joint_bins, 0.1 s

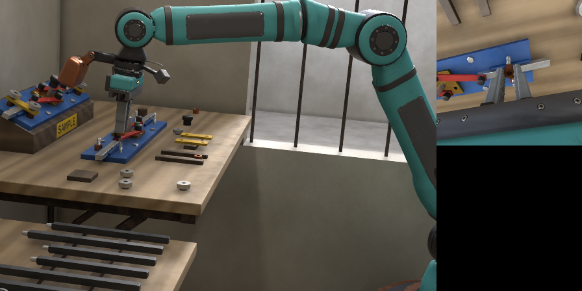R joints -24 26 70 -1 80 18, 857 350 73, 9 1 -100, -11 99 0, 16. Camera 250 1839 447, 24 -94 -24, -96 -26 7

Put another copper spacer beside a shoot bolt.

128 128 129 128 127 128 0
